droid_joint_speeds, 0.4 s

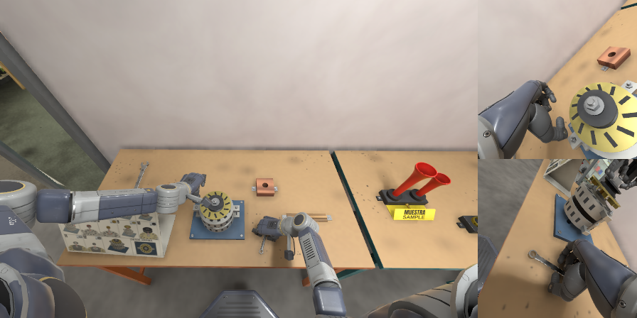R joints -13 1 17 65 42 -62 -92, 379 -108 -4, 1 2 -100, 35 94 2, 11, tips 18 29 106, 18 65 108, 6 43 74, -10 40 66, -21 39 59. L joints 48 71 -128 95 5 -38 88, 501 154 167, 14 -3 -99, -96 25 -14, 20, tips 17 -22 107, 17 -71 108, 6 -43 74, -10 -40 66, -22 -39 59. Torso joints 831. Base. Head 0 50. Camera 110 1 838, 64 0 -77, 0 -100 0

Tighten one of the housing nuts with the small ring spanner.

[0.00, 0.00, 0.00, 0.00, 0.00, 0.00, 0.00, 0.93, -0.001, 0.010, 0.001, 0.000, -0.013, 0.000, 0.000, 0.000, 0.000, 0.000, 0.000, 0.000, 0.000, 0.000, 0.000, 0.00, 0.00, 0.00, 0.00, 0.00, 0.00, 0.00, 0.79, 0.000, 0.000, 0.000, 0.000, 0.000, 0.000, 0.000, 0.000, 0.000, 0.000, 0.000, 0.000, 0.000, 0.000, 0.000, 0.000, 0.000, 0.000, 0.000, 0.00, 0.00]
